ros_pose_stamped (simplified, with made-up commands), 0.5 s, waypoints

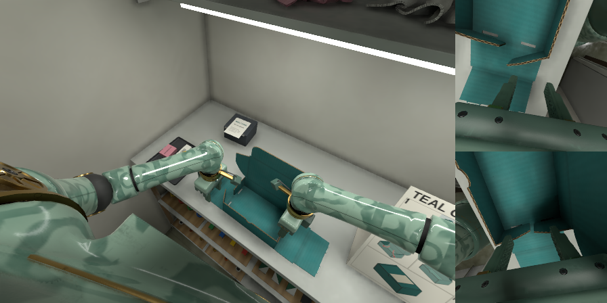R 383 -6 922, 0 2 -100, 99 -16 0, 63. L 366 260 908, 0 0 -100, -99 10 0, 47. Base. Camera 86 39 1550, 56 32 -76, 50 -87 0
right_pose: {position: {x: 0.3827, y: -0.0060, z: 0.9216}, orientation: {x: -0.761, y: -0.648, z: -0.007, w: 0.004}}
right_gripper: {position: 0.0634}
left_pose: {position: {x: 0.3662, y: 0.2597, z: 0.9084}, orientation: {x: 0.669, y: -0.743, z: 0.002, w: 0.001}}
left_gripper: {position: 0.0474}
base: {forward: 0.0000, left: 0.0000, turn_left: 0.000}

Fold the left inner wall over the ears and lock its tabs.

right_pose: {position: {x: 0.3852, y: -0.0071, z: 0.9115}, orientation: {x: -0.766, y: -0.643, z: -0.006, w: 0.004}}
right_gripper: {position: 0.0642}
left_pose: {position: {x: 0.3584, y: 0.2032, z: 0.9034}, orientation: {x: 0.665, y: -0.747, z: 0.002, w: 0.001}}
left_gripper: {position: 0.0468}
base: {forward: 0.0002, left: 0.0001, turn_left: 0.000}
